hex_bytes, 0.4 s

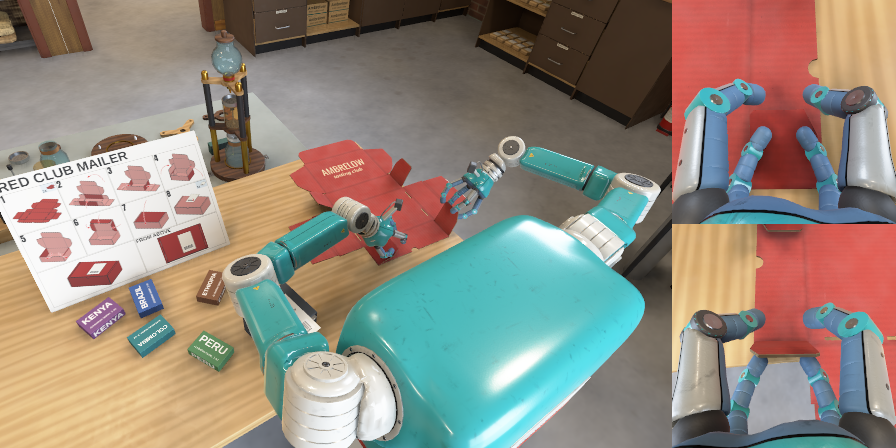R 383 785 859, -65 68 -34, 9 51 86, 46, tips 0 -29 123, 30 0 123, 0 30 123, -31 0 123. L 214 829 762, 60 73 33, 79 -48 -38, 42, tips 0 30 123, 29 0 123, 0 -25 122, -25 0 122. Base. Camera 861, 5 71 70, 100 -8 0

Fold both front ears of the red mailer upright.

9076F5A007C27C57F9A3080080080080080080080080080080C80080080080080080080080074A8008008008008008008007D27F47CB800800800800800
